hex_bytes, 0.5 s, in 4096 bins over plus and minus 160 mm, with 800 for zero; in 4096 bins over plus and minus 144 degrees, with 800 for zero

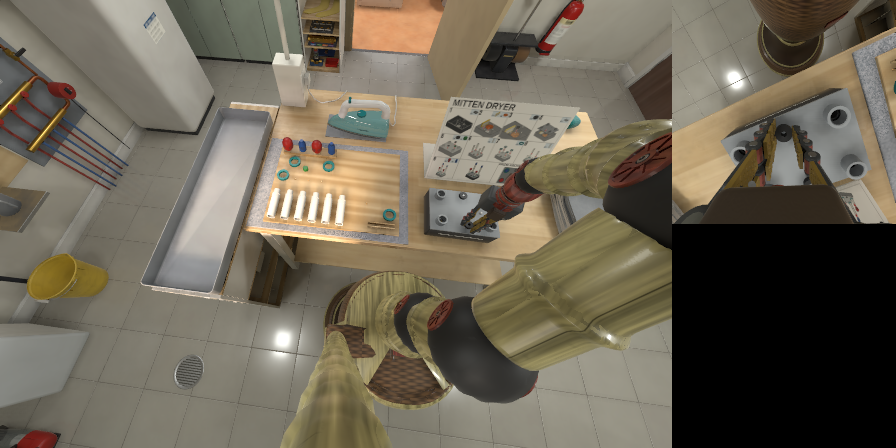R 457 701 294, 0 100 0, -87 0 49, 25. Base. Camera 795, 0 92 39, 100 0 0

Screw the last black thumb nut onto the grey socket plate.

80280A832800800800FD9800800800
